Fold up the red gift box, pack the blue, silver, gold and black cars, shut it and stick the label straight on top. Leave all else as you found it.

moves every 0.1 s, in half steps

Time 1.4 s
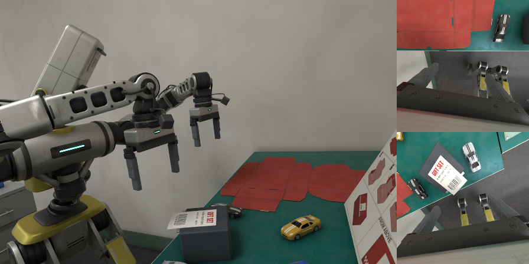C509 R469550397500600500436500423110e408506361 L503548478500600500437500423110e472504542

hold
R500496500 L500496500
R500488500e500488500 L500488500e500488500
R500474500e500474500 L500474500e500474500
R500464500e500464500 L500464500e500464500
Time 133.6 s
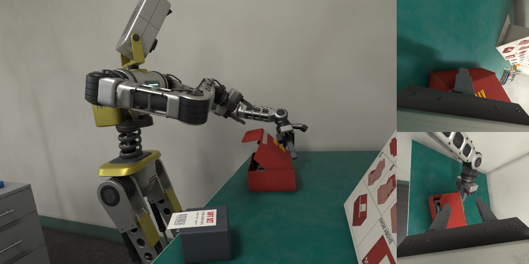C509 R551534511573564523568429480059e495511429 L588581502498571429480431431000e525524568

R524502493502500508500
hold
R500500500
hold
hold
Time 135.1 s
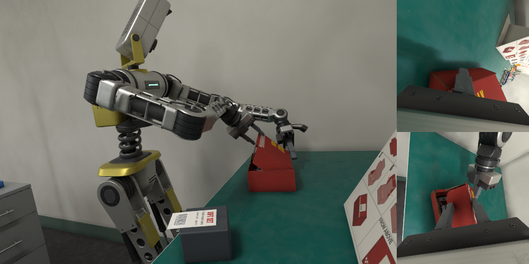C509 R555559510568569525573435479042e490523429 L588582502498571430480431431000e525524568

R495520502498500495500
hold
hold
hold
hold
R503514499
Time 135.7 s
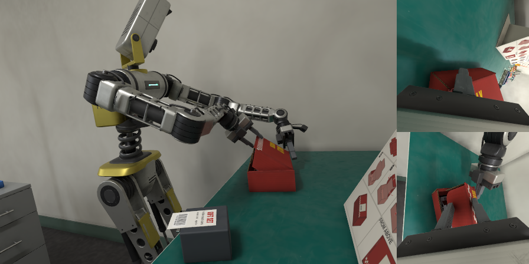C509 R554561510570567525572433480042e490524429 L588582502498571430480431431000e525524568

R501526498
R498534499501502503500
R496538500501502507500
R493534501503500515500
R490526501506500526505e504492500
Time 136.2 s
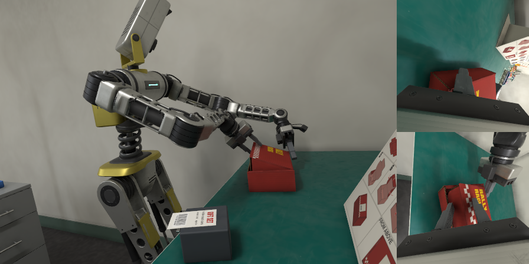C509 R552569511564572526577440478043e488527430 L588582502498571430480431431000e525524568

R490520501508502532500e508486502
R487518502508502534509
R486520504509500533500
R488522505509500530500
R491524504507500524500
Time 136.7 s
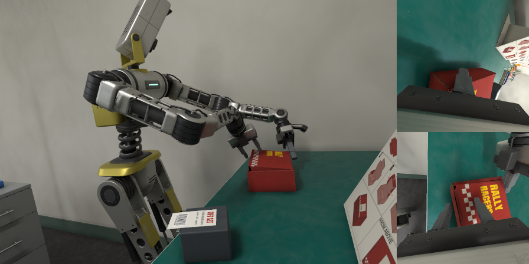C509 R549574511541585532590466474052e490526431 L588582502498571430480431431000e525524568

R494522503504500514500
R496522503502500508500
R497522501502500505503
hold
hold
hold
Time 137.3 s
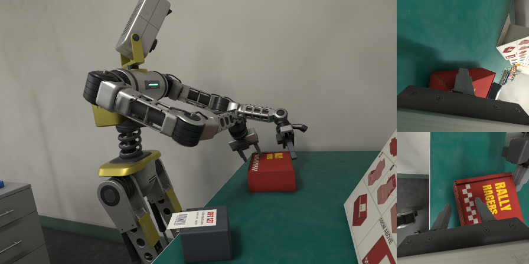C509 R548578512537587534592471473056e489527433 L588582502498571430480431431000e525524568

hold
R500506500
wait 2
R494492494 L503492511
R487474486 L506478522
R481450480 L512460536
R477438476502500501497 L513452542
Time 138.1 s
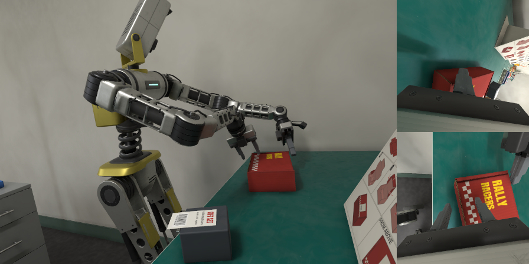C509 R546573509536587534592472473055e489525429 L589577507498571430480431431000e525522571

R476454477510506503500 L511458538
R477478480519514506497 L508470527
R473494478525520505500 L504486514
R469500474528522504500
R460504469529522505500
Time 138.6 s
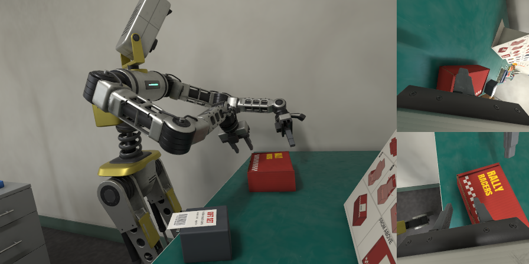C509 R538566503539581544588481457049e481529417 L591571513498571430480431431000e525519576

R457504462529522505496
R453504458529522505500
R451506457529522505500
R450506454530522503500e410514443
R448508450530520503496
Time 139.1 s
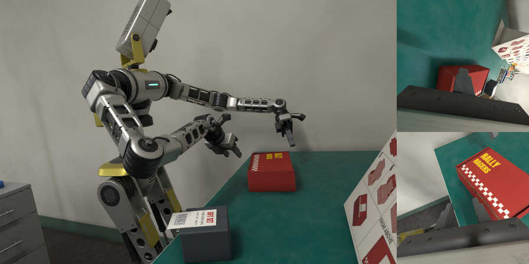C509 R525567491546569556577500436045e459536401 L591571513498571429480431431000e525519575

R445508447529520505500
R445508447529520505500
R446508445531520506500
R445508442531520506497
R444508439531520506500
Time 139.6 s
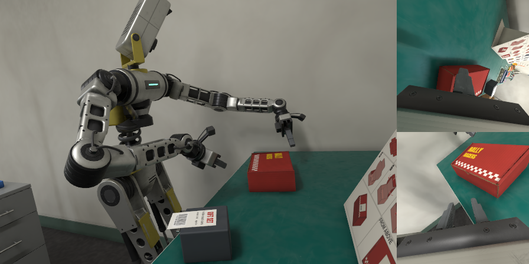C509 R510569476555554564563524426038e431532388 L591571513498571429480431431000e525519575

R445508438531518506500
R446506436531518506500
R446508433530518508497
R448508430531518506500e477416471
R450506426531520506500
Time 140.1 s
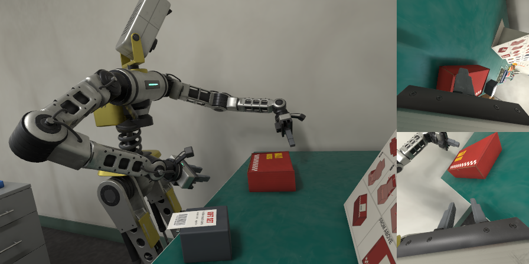C509 R495572457564538566547549426035e416511379 L591571513498571429480431431000e525519575

R445506430533518507500
R449506428533516507497
R450506426532516509500
R452504425532516509500
R454504422533516507500
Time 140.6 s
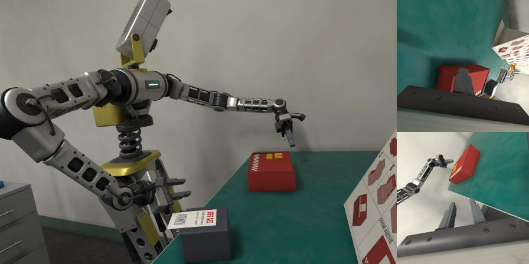C509 R480573437573523564531573439032e409500378 L591571513498571429480431431000e525519575

R455506420533518507500
R457504421532518509500
R459504422532516509500
R461504421532516509500
R464504421532516509500
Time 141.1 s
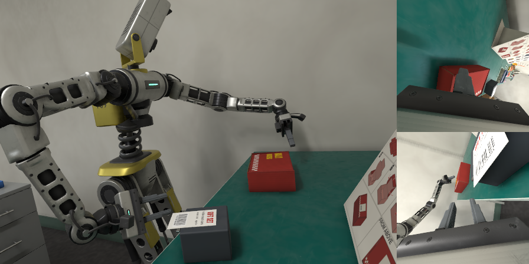C509 R468574415581511557516590460032e407498378 L591571513498571430480431431000e525519575

R468504422532518509500
R471506424532518509500
R475506429531516506500
R480506436530516508500
R492506452529516509500
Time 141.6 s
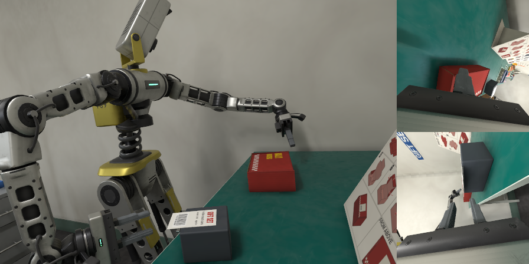C509 R460576395589502546504599488032e407503379 L591571513498571430480431431000e525519575

R500506468526516507500
R503504483516510504500
R501502494
hold
hold
R500500500
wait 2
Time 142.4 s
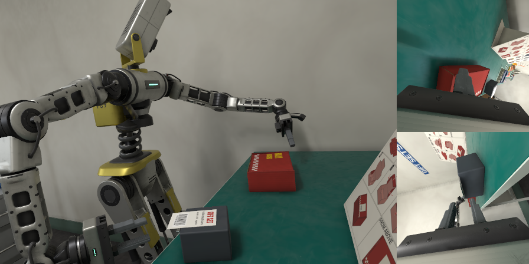C509 R460577390592500539500600500032e407505379 L591571513498571430480431431000e525519575

R511500504
R522500510500500500495
R533500514
R540500515500500500496
R543500517
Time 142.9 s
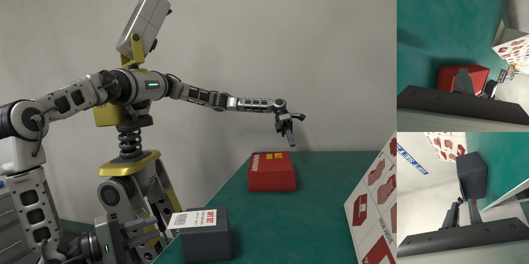C509 R467577393592500539500600500024e408505379 L591571513498571430480431431000e525519575

R543500517500498500500
R535500515
R526498510
R513500505
R503500502500500500497
